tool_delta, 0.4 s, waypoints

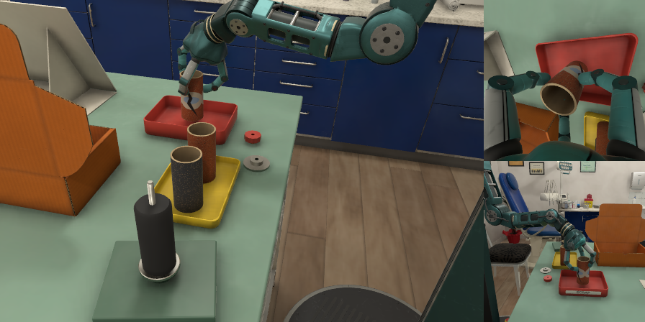R -105 376 865, -34 93 17, 60 35 -72, 50, tips 0 -33 144, 29 17 144, -29 17 144. Base. Camera 1320, 2 56 83, 100 -4 0

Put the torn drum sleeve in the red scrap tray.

R505508520500500500485t500505498i487497496m512495496 B500500500
